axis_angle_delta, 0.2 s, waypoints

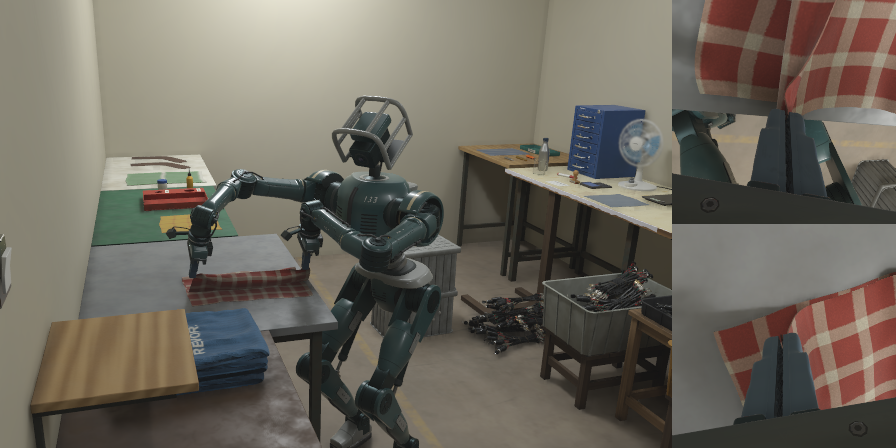R 602 -261 891, 0 -31 -95, -49 -83 27, 2. L 291 -70 887, -11 -24 -96, -50 -82 26, 2. Base. Camera 1716 1321 1639, -72 -63 -29, -67 74 2

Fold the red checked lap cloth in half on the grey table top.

right position: -1.8 -3.0 5.0; rotation: 0.89 -0.46 0.01 4.0; gripper: 0.0
left position: -1.5 -2.6 4.5; rotation: 0.82 -0.57 0.05 2.0; gripper: 0.0
base: 0.0 -0.1 -0.1
